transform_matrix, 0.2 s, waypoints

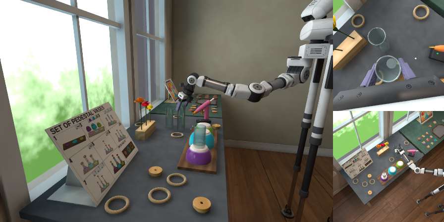R 903 306 937, 41 -15 -90, -35 -94 0, 55. Base. Camera 425 1489 1255, 43 -87 -26, -90 -44 0
matrix: 0.844 -0.351 0.405 0.903 -0.318 -0.936 -0.150 0.306 0.432 -0.002 -0.902 0.937; gripper: 0.055
base: 0.000 0.000 0.000

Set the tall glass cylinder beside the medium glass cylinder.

matrix: 0.845 -0.351 0.405 0.903 -0.317 -0.937 -0.150 0.306 0.432 -0.001 -0.902 0.937; gripper: 0.085
